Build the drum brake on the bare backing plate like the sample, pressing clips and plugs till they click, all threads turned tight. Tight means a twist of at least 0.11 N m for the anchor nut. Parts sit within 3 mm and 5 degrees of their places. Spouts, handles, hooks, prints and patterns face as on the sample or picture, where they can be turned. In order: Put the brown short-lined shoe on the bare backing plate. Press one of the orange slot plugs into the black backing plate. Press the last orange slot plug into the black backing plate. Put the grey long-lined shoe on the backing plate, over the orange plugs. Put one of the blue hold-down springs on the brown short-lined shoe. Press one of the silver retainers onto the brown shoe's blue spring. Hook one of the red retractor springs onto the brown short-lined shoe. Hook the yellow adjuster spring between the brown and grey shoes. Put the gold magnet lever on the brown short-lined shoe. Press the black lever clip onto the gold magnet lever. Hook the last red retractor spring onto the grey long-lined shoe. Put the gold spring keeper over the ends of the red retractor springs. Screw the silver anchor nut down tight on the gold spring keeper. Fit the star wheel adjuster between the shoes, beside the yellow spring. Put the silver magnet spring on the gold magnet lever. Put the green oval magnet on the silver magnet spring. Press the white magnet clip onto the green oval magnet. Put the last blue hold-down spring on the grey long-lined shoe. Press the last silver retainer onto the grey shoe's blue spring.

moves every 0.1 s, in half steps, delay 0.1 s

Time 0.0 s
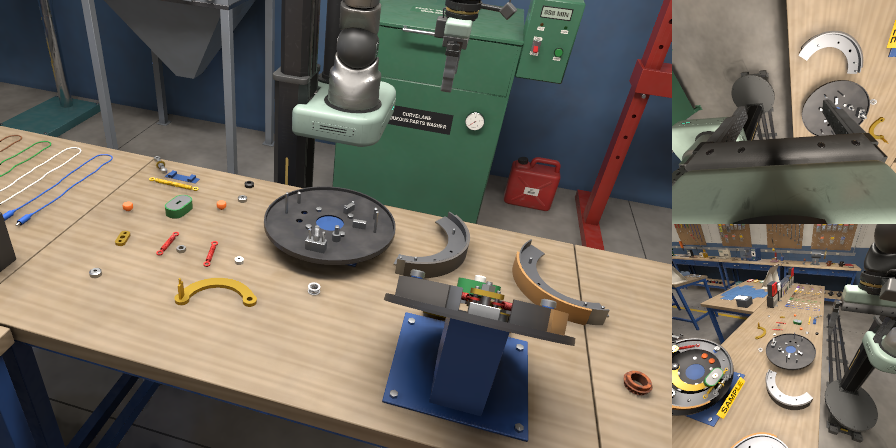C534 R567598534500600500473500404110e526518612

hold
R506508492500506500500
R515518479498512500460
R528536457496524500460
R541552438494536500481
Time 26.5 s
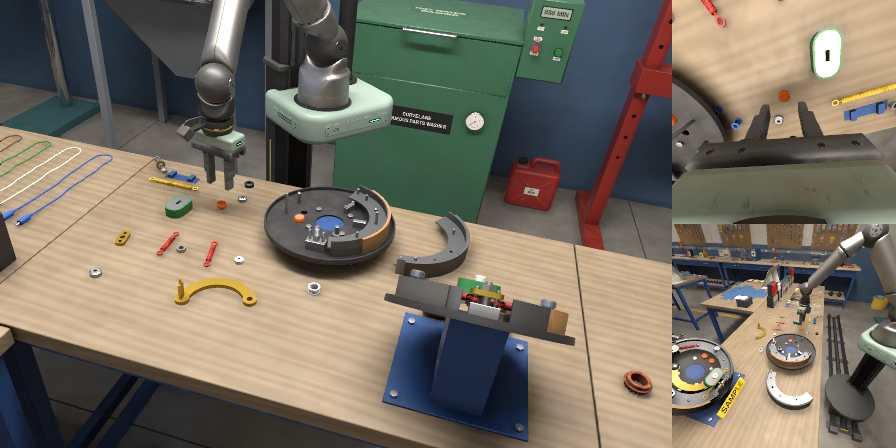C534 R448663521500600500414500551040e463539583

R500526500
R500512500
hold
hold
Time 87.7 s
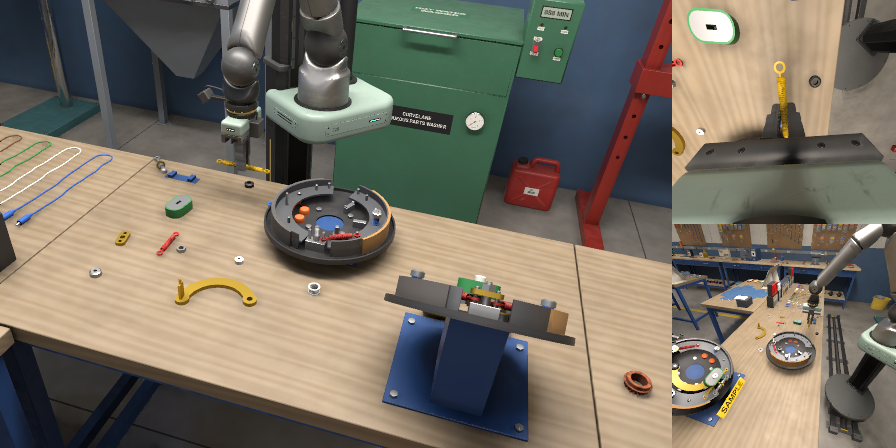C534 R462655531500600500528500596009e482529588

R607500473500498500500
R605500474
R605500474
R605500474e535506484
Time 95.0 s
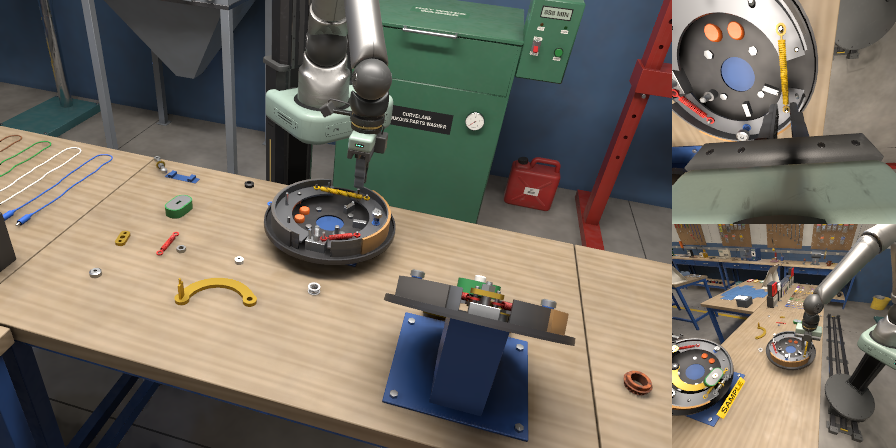C534 R524651514500600499525501597017e509531579

R434498442491462504500
R424502432491458504500e453518473
R423500430491456504500
R422500431489456506500
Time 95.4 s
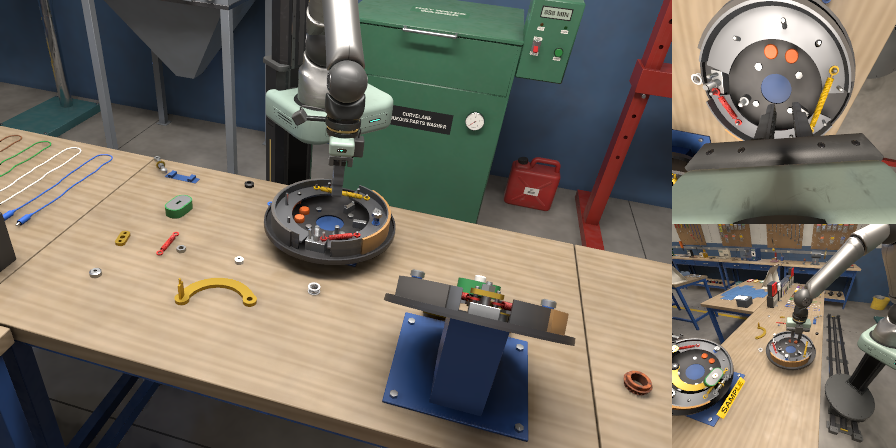C534 R510650501498600493496507600023e501534575

R423500430488456507500
R422498428489456508500
R422500431490456510500
R422500431490456510500
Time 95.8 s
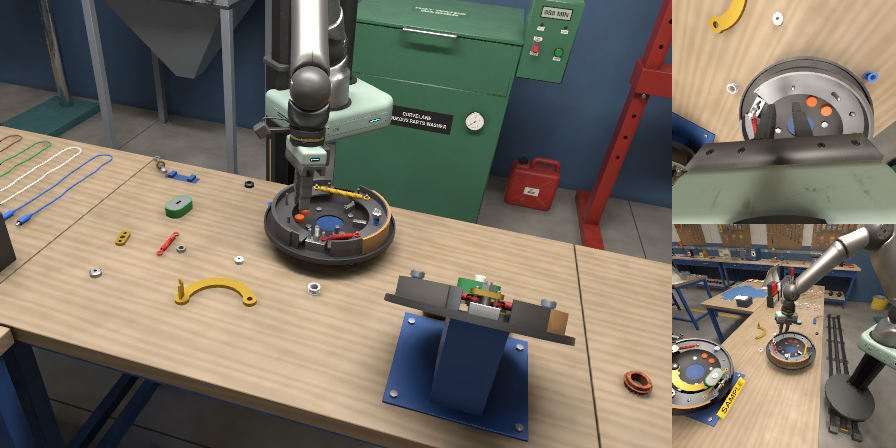C534 R492650485497599484462514592023e491539569

R422500431491456512500e447538475
R423500430490456513500e448540477
R423500430490456513500e451542477
R422500431491458514500e452548476
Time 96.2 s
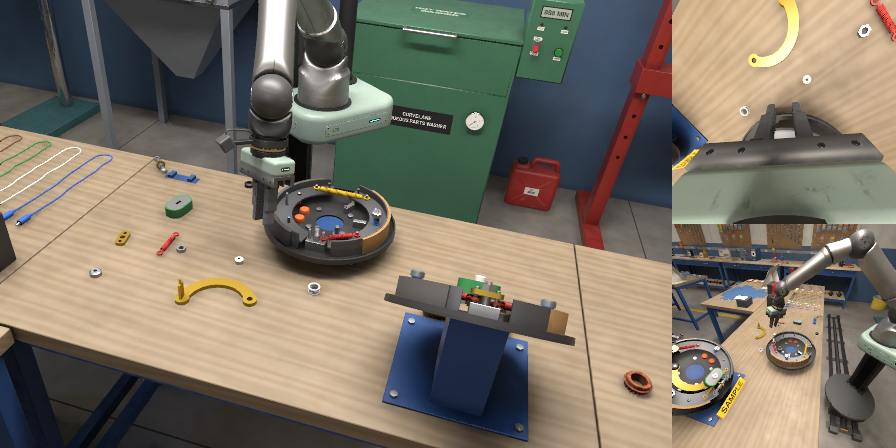C534 R475650470495597475432515572023e480548564

R422500431491458514500e455554476
R423500430490458517500e457558475
R423502430490458517500
R426512433490460517500
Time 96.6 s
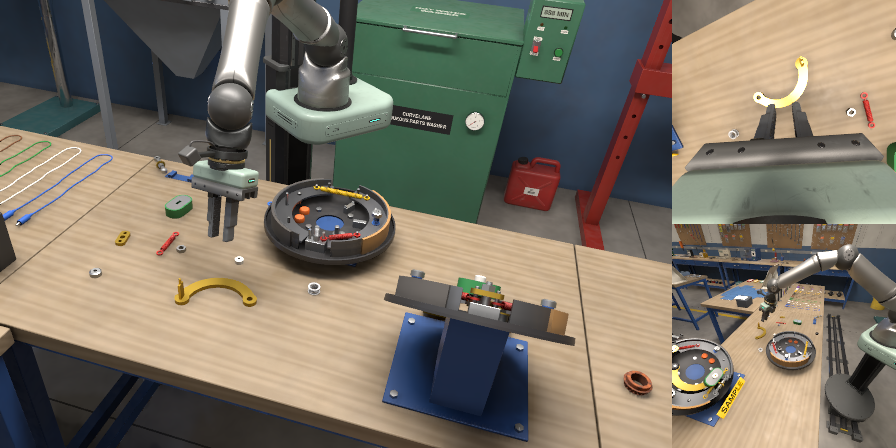C534 R457650454493594467411509545023e469560558

R431524441492464516500
R451534457495474514500
R469540471497484510500
R488532484496490505500
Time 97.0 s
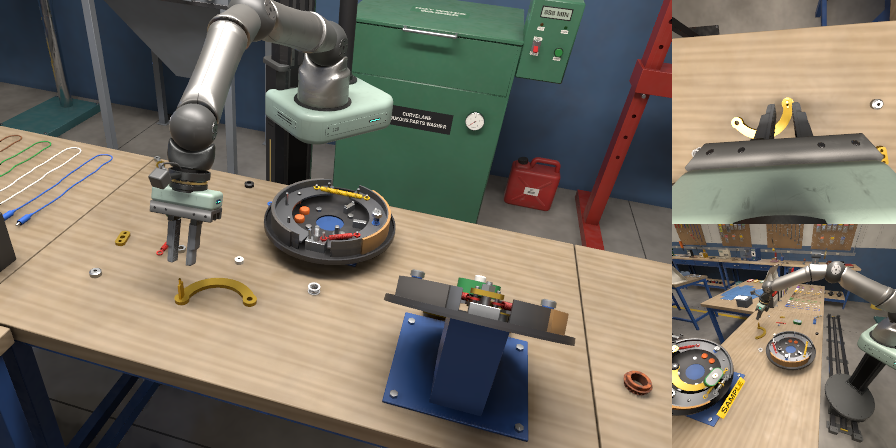C534 R444656443492592462403501523023e463576552

R495522494
R499510498
hold
hold
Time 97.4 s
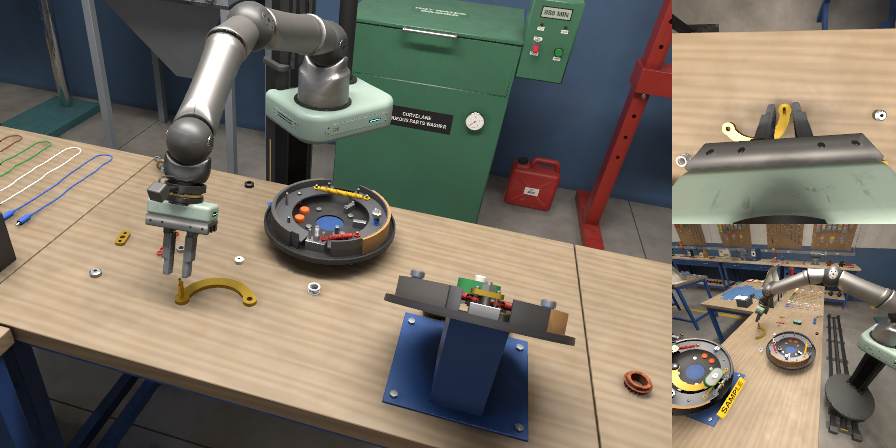C534 R443660441492591460402500520023e462581550

hold
hold
R501518502
R503536500
R502542499
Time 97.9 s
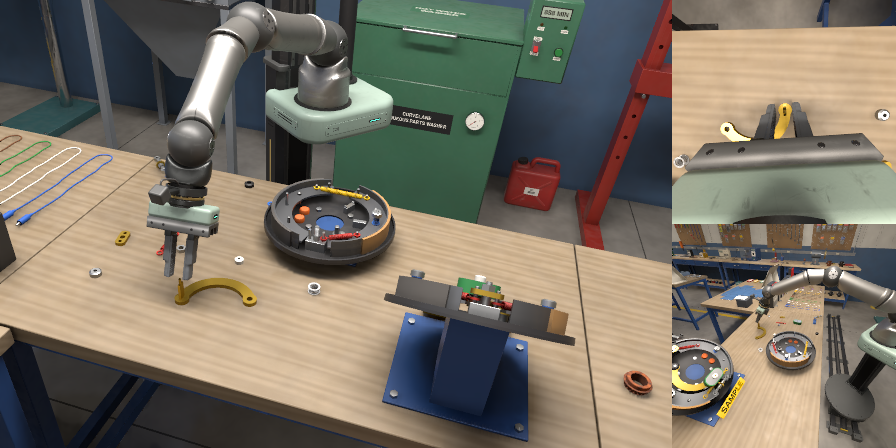C534 R443663441492591460402500520023e462582550

R500538500
R497526500
R500516500
R500508500
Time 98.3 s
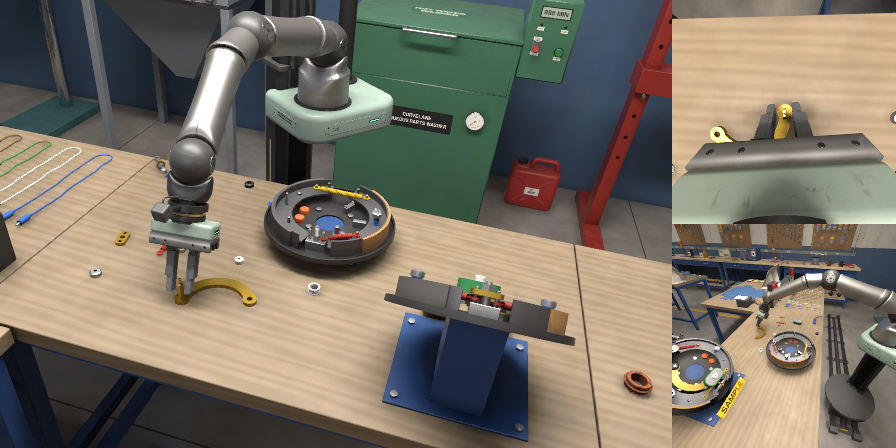C534 R443670441492591460402500520023e462586549

hold
hold
R500500500500500500477
hold
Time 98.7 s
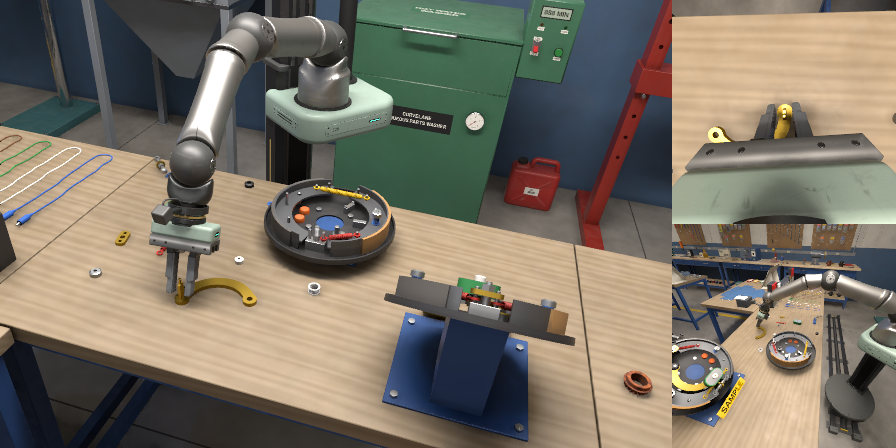C534 R443671441492591460402500520022e462586548

hold
hold
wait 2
R501480502
R504456505502502499500
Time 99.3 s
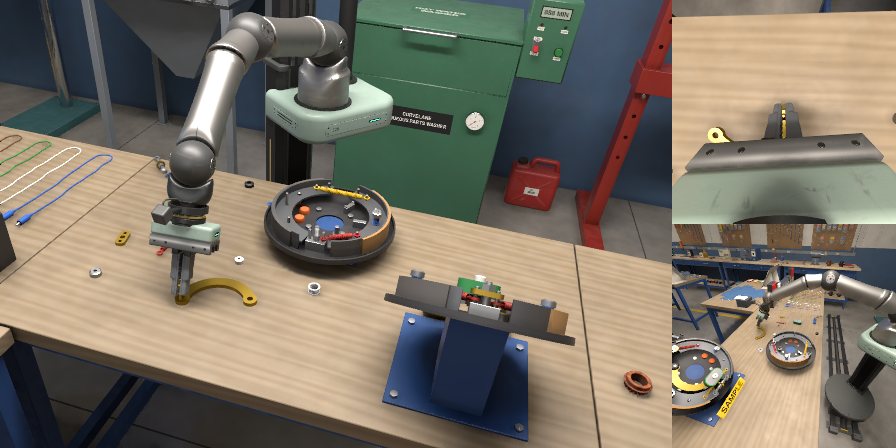C534 R443671441492591460402500520004e462586548

R519430518503512498500
R535418534505522494500
R552422553507534492500e533404531
R564442567510542493500e545408531
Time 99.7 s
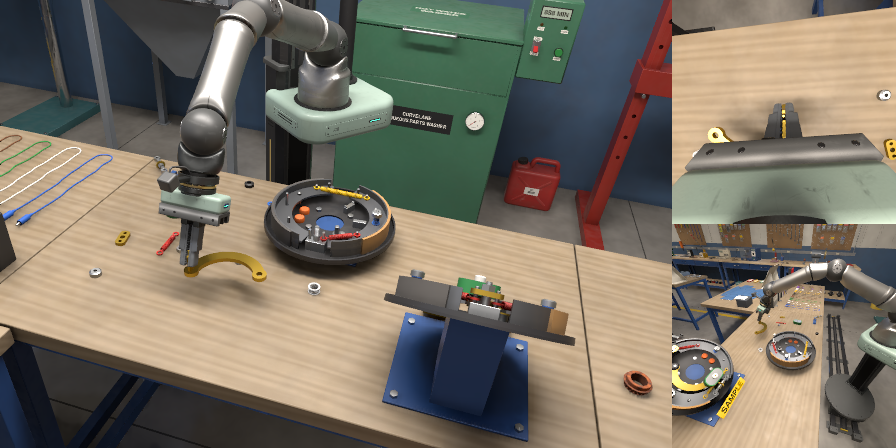C534 R448655446489592463405502532004e465574552

R573460575510548493500
R576474578510552493500
R577484580509552496500
R580490580508552497500
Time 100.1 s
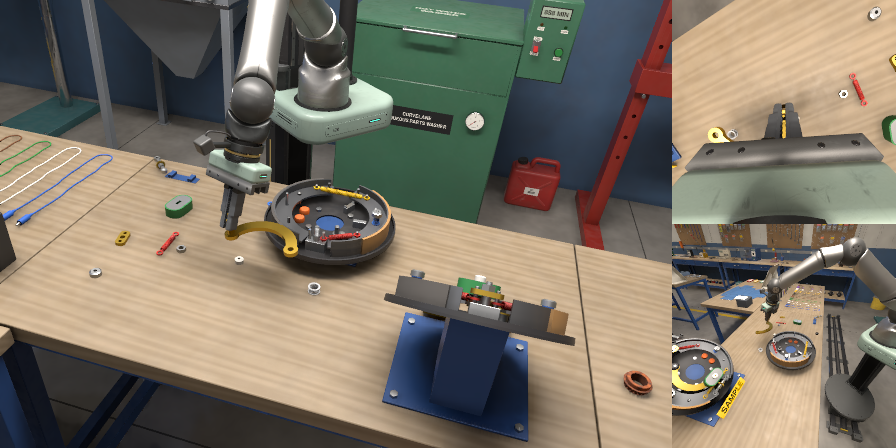C534 R464647463482595475424502565004e478554559

R578494582506554498500
R578498582506554501500e563462525
R580500580504554502500
R578498582504554502500
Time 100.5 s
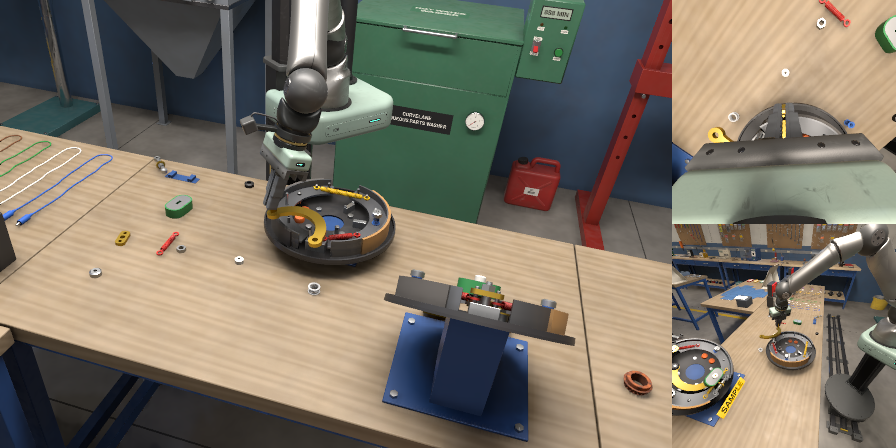C534 R481646481473596488456499590004e494543565

R578498582502552503500
R577498580500552507500
R578498579500552510500
R576500576498550511500
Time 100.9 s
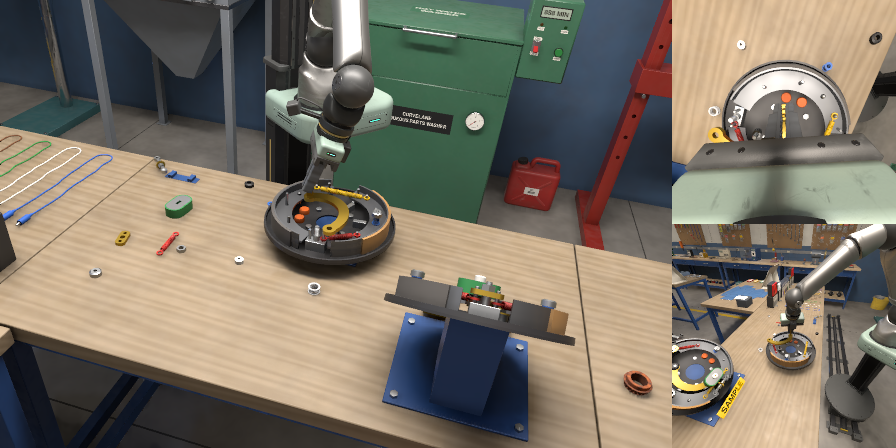C534 R498646500466594501496497600004e508538571

R563504565497542510500e538492517
R550506550498532507500
R530510530498520504500
R516514515500510503500
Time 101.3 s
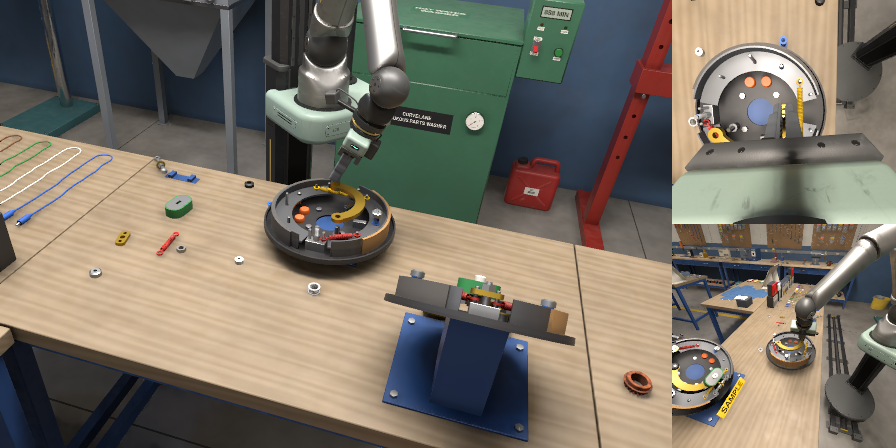C534 R511647513461592510525500597004e518536575

R505508504500504500500
hold
R500498500
hold
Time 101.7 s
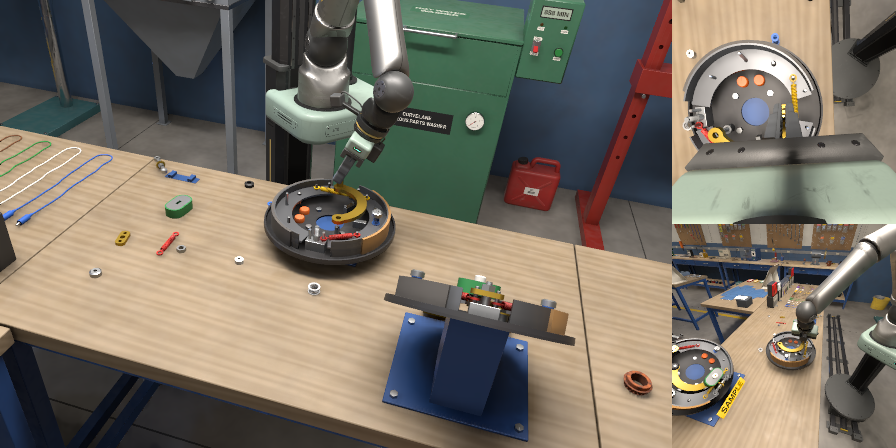C534 R512649514461591512528499596004e519537574

R500500500497500500500
hold
hold
R502502499
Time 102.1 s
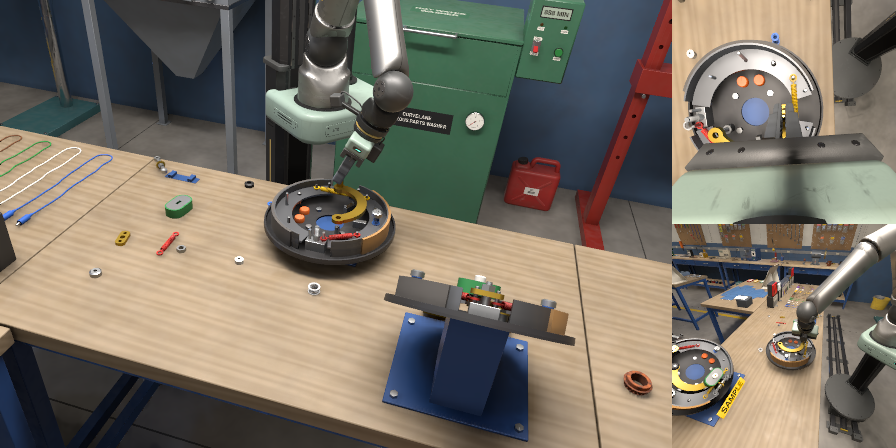C534 R512649514461591511528500596004e519536574

R502508499
R500512500
R500512500
R500510500
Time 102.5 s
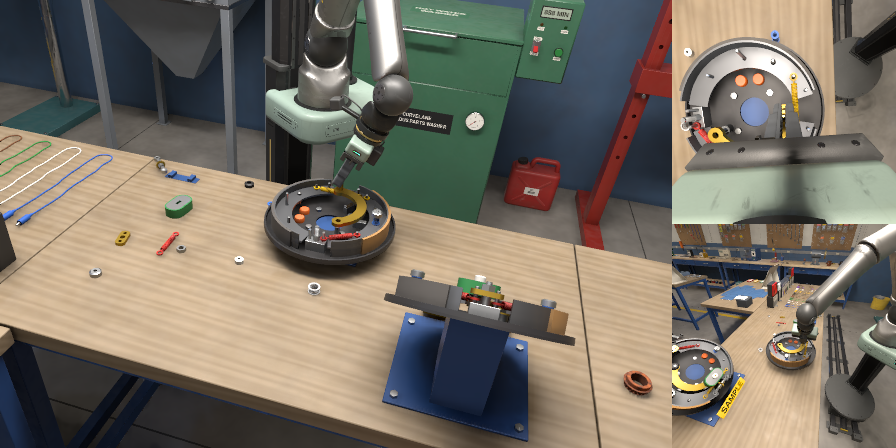C534 R512651514461591511528500596004e520537573

R502510499
R500512500
R500514500
R500514500
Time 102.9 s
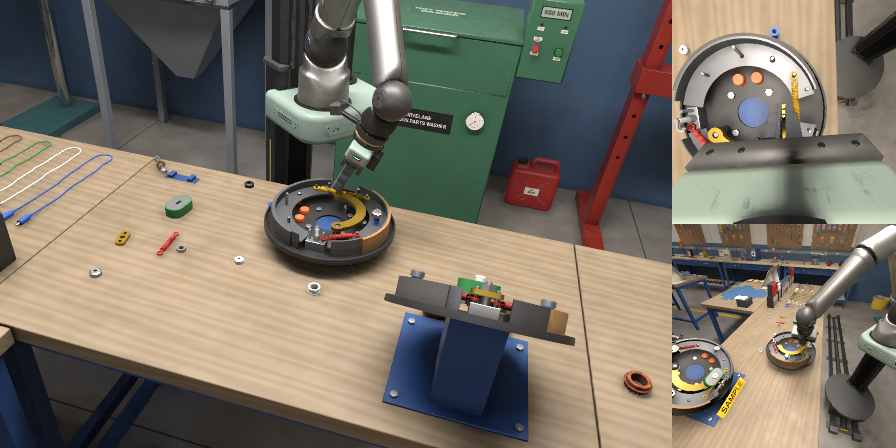C534 R512654514461591511528500596004e520538572

R500514500
R500508500
hold
hold
R500502500500500500510
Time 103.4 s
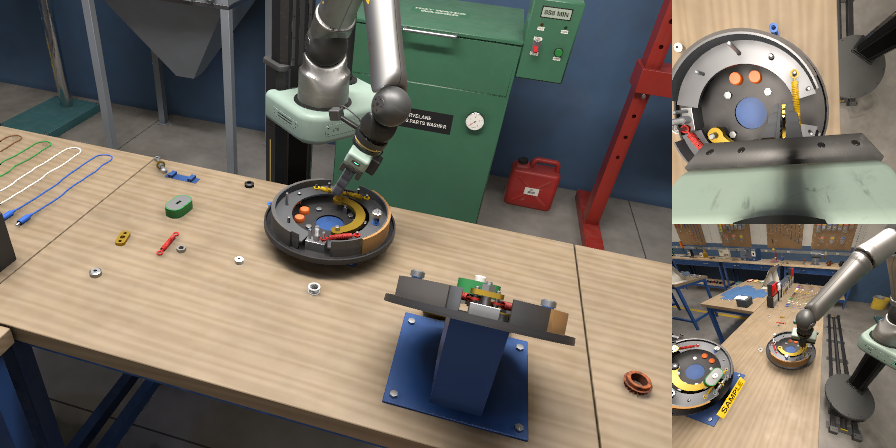C534 R512657514461591511528500596004e521540571

R500502500500500500505
hold
hold
hold
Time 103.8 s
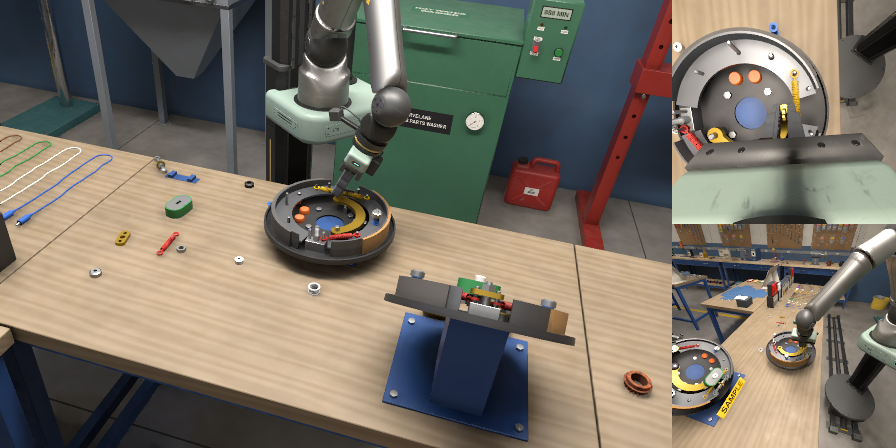C534 R512657514461591511528500596009e521540570

hold
R500488500
R500476500
R500456500
R497440502502498499500
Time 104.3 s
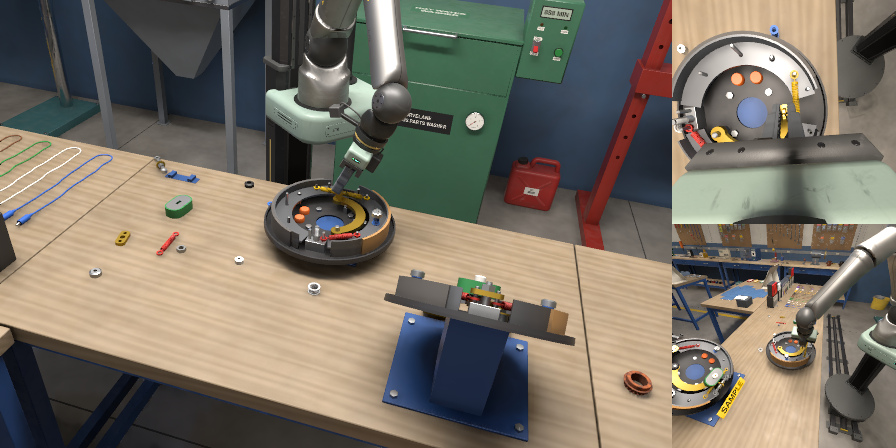C534 R512654514461592511528500596009e521539572

R476434515505484494500
R451442531509468486532
R432466546513456480500
R424488552513446478500
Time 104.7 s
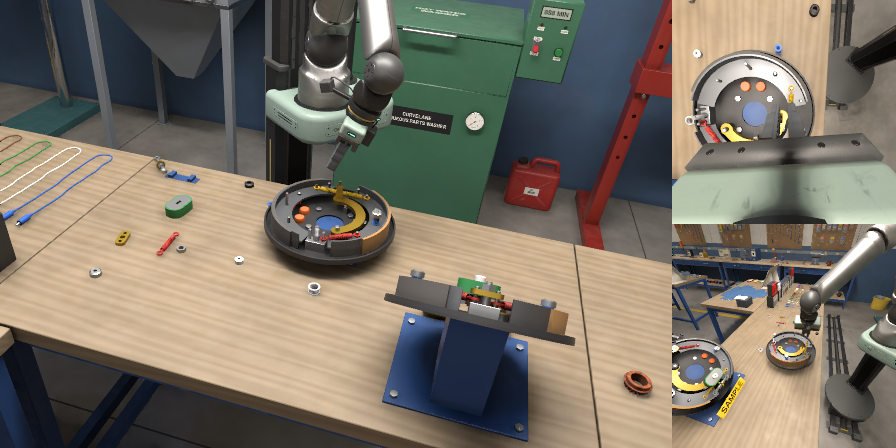C534 R507641517465593510515495599024e514530582

R419498552512442479500
R418500554511442477500
R419504552509442478500
R418510554507442480500
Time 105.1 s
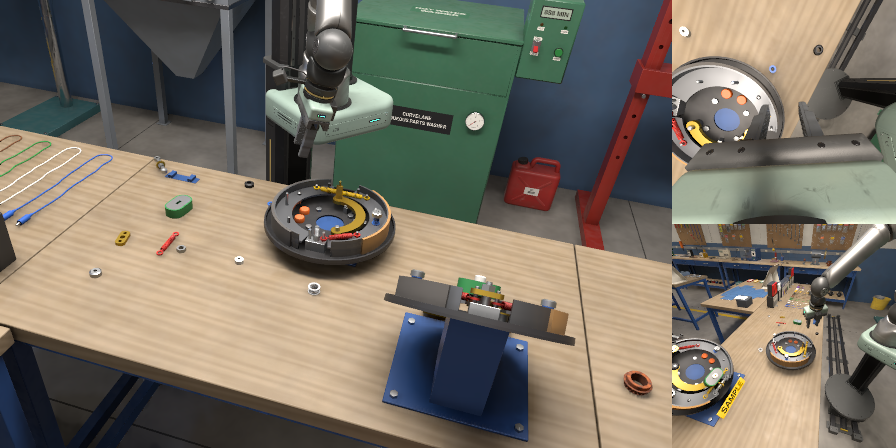C534 R489639529478597506471488595041e502523594

R422520553504444482500
R425532550501444482500
R433550544501448484500e446506498
R441568539500456487500
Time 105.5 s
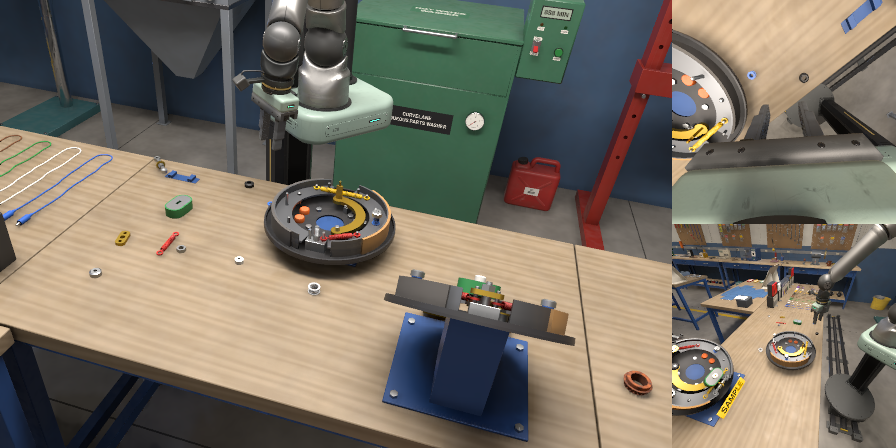C534 R472644541492600502432493573041e493521601

R456578528500468490500
R470582520498478494500
R483574510498488497500
R492560506499494498500
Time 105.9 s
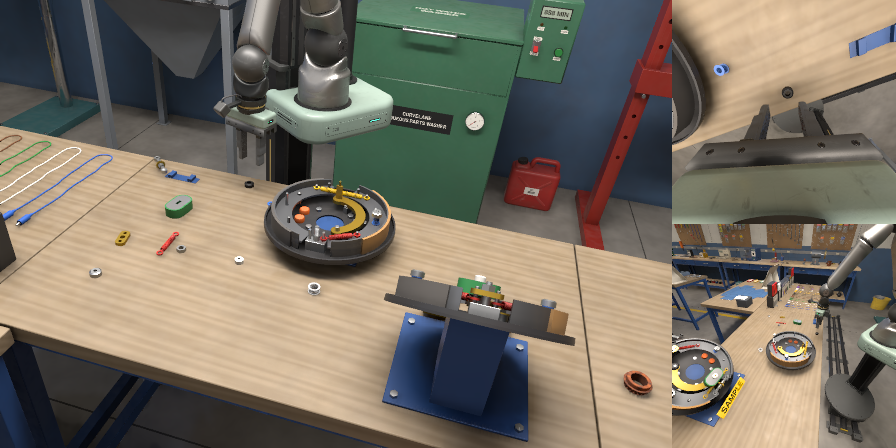C534 R461661547500600500415499553041e480526594

R498542501
R500524500
R500510500
hold
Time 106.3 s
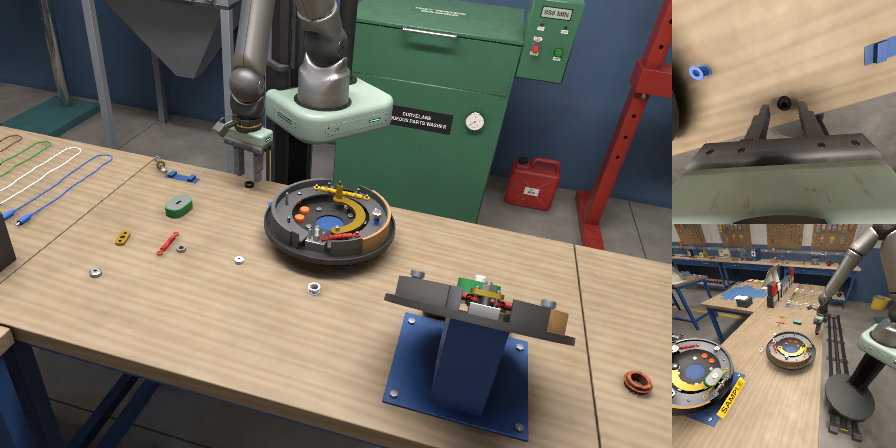C534 R460671548500600500414500551041e475531587

hold
hold
hold
R500512500
R500524500
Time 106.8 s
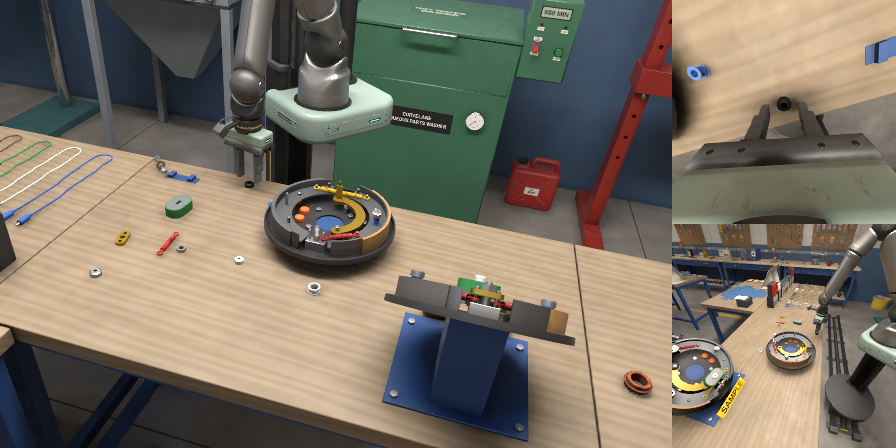C534 R460671548500600500414500551041e475532586

R500524500
R500516500
R500508500
hold
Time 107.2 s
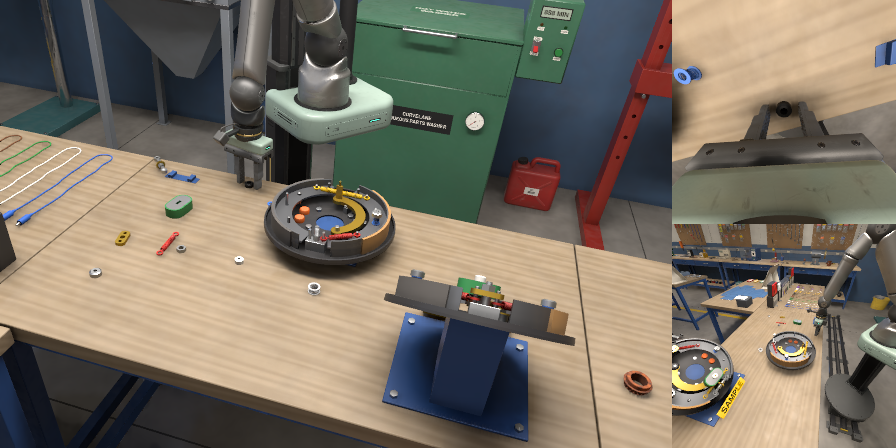C534 R460676548500600500414500551041e473534583

hold
R500500500500500500460
hold
hold
hold
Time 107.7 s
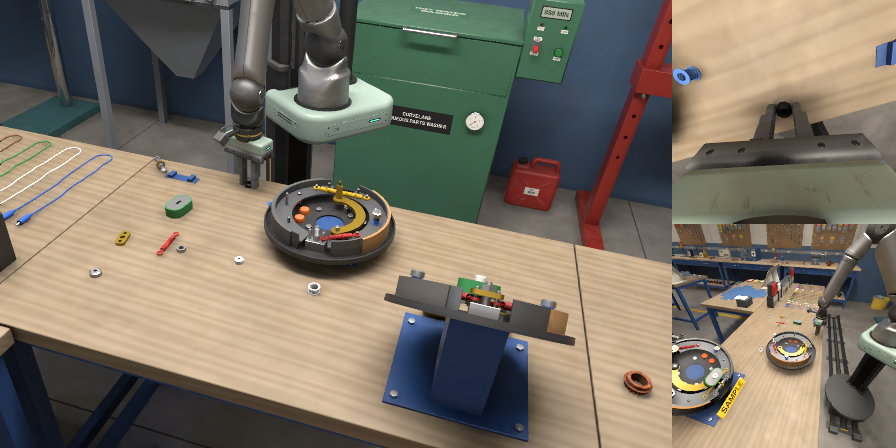C534 R460676548500600500414500551022e473534583

hold
hold
R500482500
R502460496
R514434482500496500500
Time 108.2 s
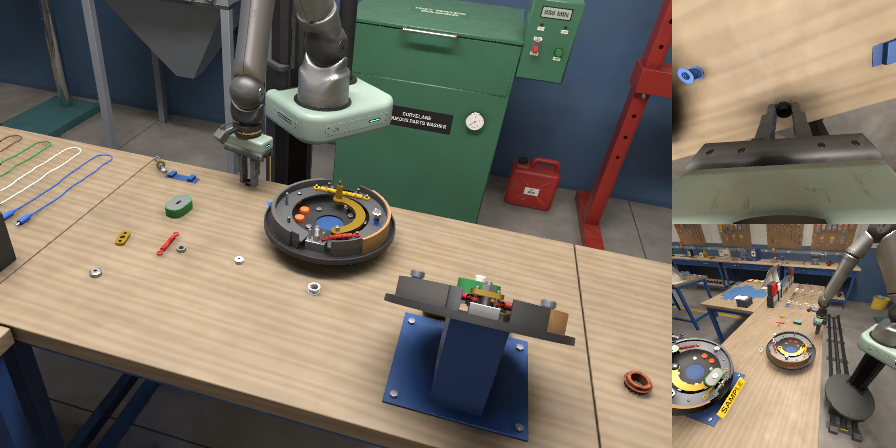C534 R460673548500600500414500551021e474533584

R528420467500492500500
R542426449501488502500
R553442433502484499500
R560460423502482499500
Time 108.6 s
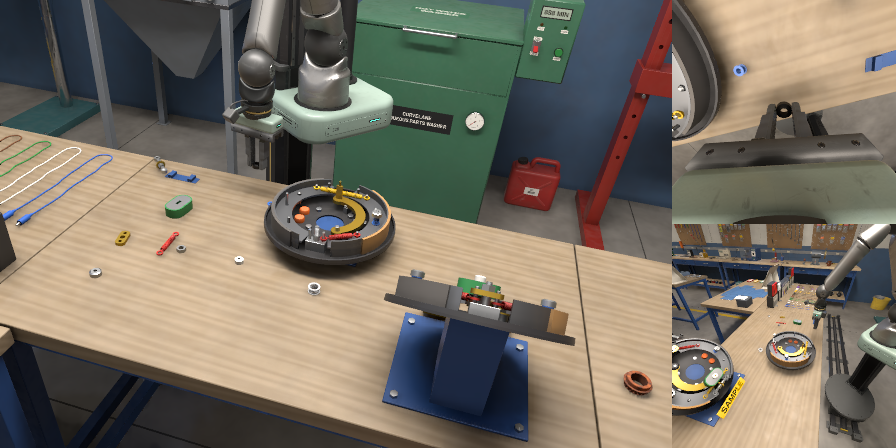C534 R468657539500600500410500544021e482527592

R565474420500482500500
R567484416500482500500e511518462
R567492416499482498500e508524457
R567496416497480500500e511528452
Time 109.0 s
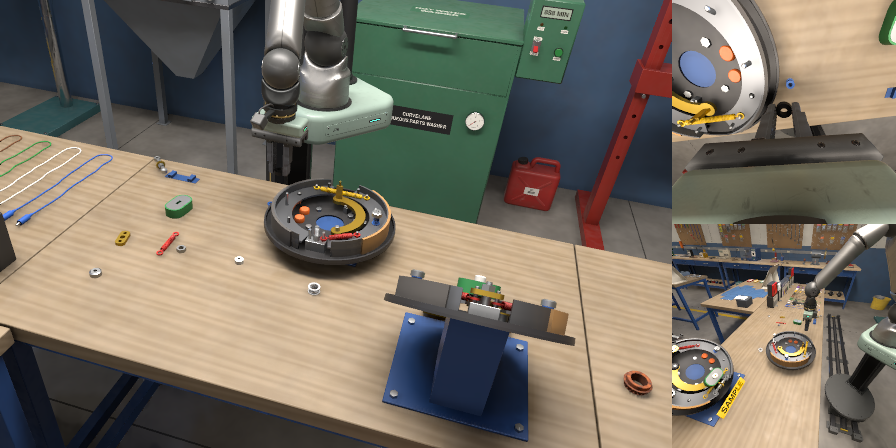C534 R482652521500600501405500531021e486529586

R567500416498480501500
R567500416500480500500
R568500417500482500500
R565500420500482500500
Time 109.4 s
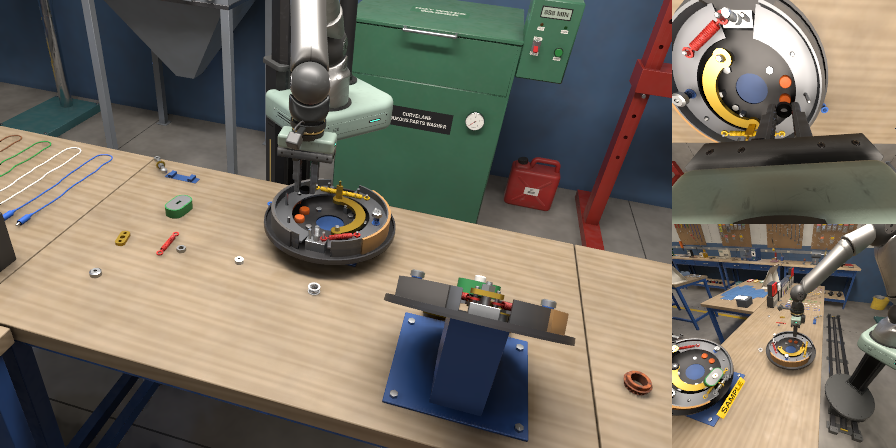C534 R497651502500600501401500516021e490536574

R562502422499482498500
R552506432497484500500
R541508447497488500500
R526512468
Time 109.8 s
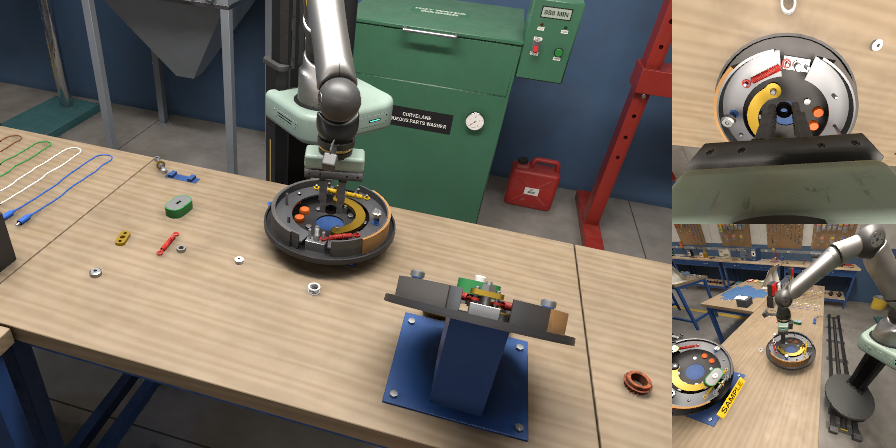C534 R510652486500600500400500504021e495545563

R512514486500498500500
R504510495500498500500
hold
hold
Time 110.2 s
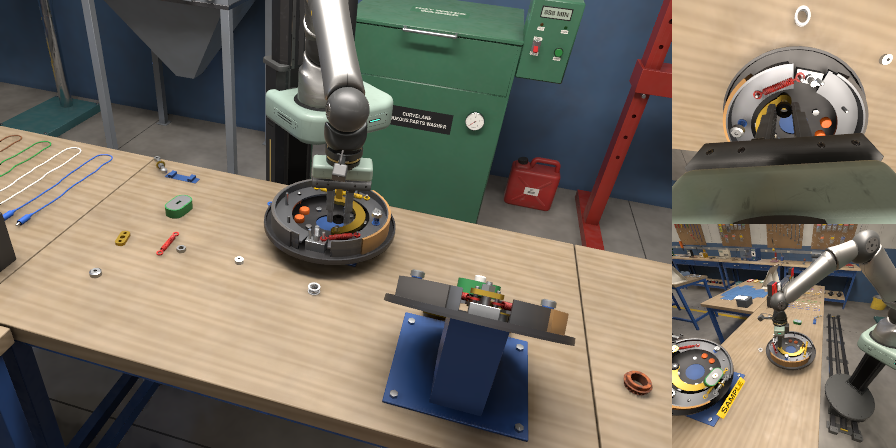C534 R513655483500600500400500501021e497549559

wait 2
R500504500
R500510500
R500512500
R500512500
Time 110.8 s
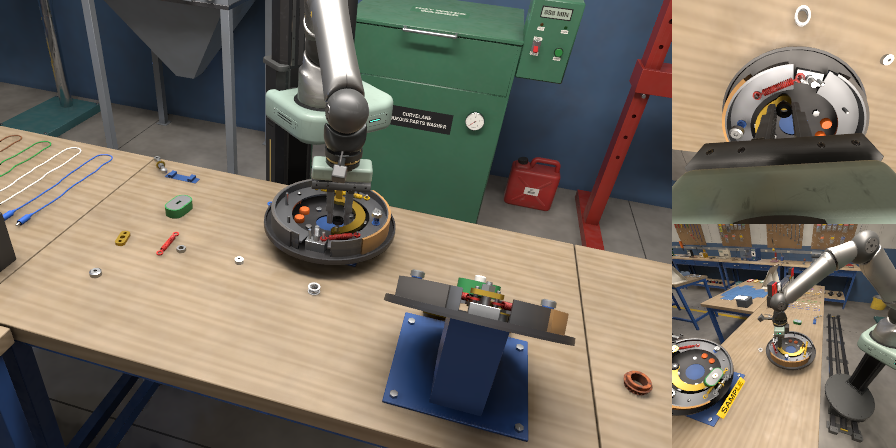C534 R513656483500600500400500501021e497550558

R500512500
R500512500
R500510503
R500512503
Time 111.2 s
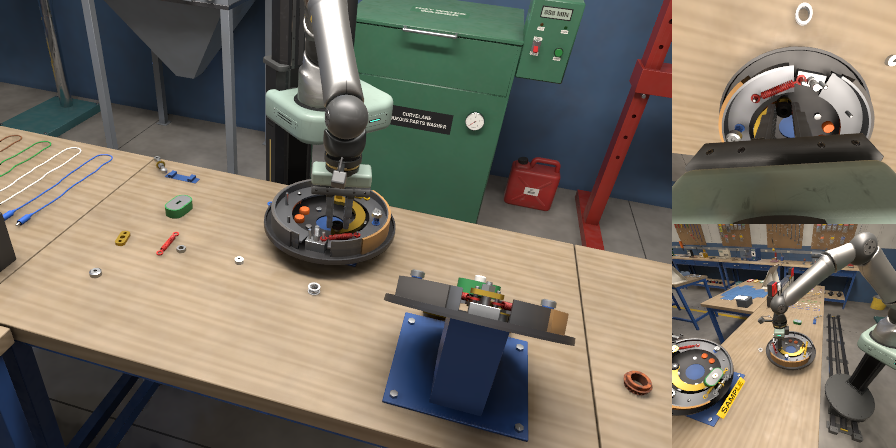C534 R513658483500600500400500501021e497551557

R500516500
R500520500
R500524500
R500532500
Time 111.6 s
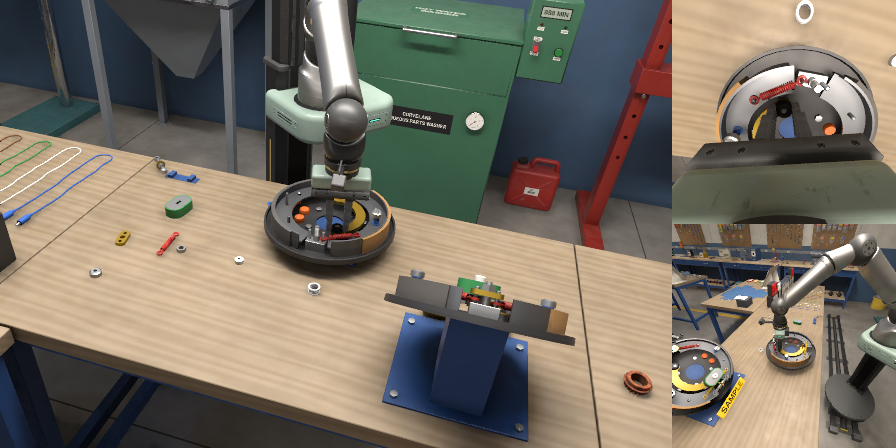C534 R513660483500600500400500501021e497552557

R500532500
R500532500
hold
hold
hold
